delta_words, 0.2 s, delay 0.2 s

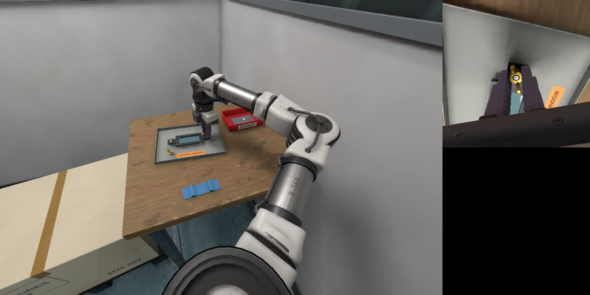R -60 451 534, 0 100 1, 60 0 -80, 15. Base. Head 4 45. Camera 487, 0 71 71, 100 0 0

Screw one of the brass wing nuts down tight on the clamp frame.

R down 1 cw 54 tipleft 1 close 14 B500500500
